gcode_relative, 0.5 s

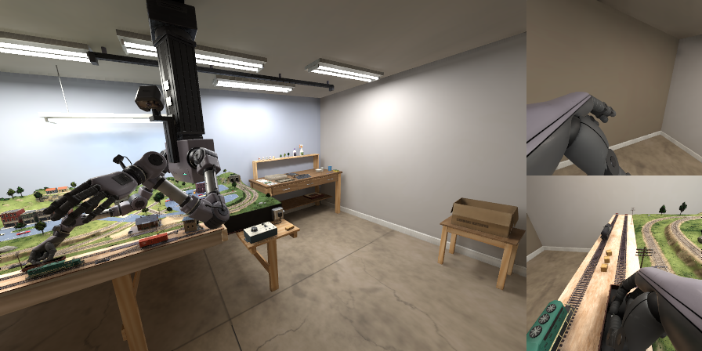R 687 -339 27, 23 50 -83, 83 -55 -11, 0, tips 15 39 108, 21 53 110, 5 44 68, -12 41 61, -27 39 55. L 568 432 427, 73 -22 -65, -51 -81 -30, 96, tips 15 12 123, 26 -105 124, 5 -106 125, -16 -106 122, -40 -102 103. Base. Camera 599 1059 566, -77 -61 -19, -61 79 -6

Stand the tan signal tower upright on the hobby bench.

T1 G91 G1 X0.0 Y0.0 Z0.0 A0.0 B0.0 C0.0 S4.2
T1 M100 (thumb) 0.7 -6.4 0.3
T1 M100 (index) 1.1 6.5 0.3
T1 M100 (middle) 0.0 0.0 3.4
T1 M100 (ring) -0.1 -0.4 3.0
T1 M100 (little) -0.2 -1.1 3.1
